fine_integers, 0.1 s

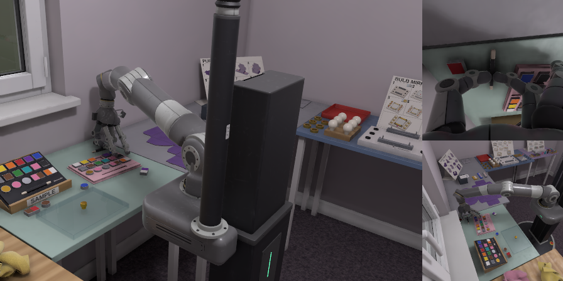R 743 -244 12, -6 18 -98, -99 12 8, 2, tips 0 -15 158, 30 119 162, 0 11 160, -30 117 164. Base. Camera -504 877 756, 50 -78 -39, -83 -56 7
74348,-24429,1245,-20171,22897,2682,180,0,-1460,15802,3035,11871,16158,0,1051,16007,-3034,11677,16382,0,0,0

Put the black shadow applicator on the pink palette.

74385,-24499,1789,-20172,22896,2680,0,0,-1424,15700,3034,11741,16303,0,877,15934,-3034,12127,15986,-9,-1,0
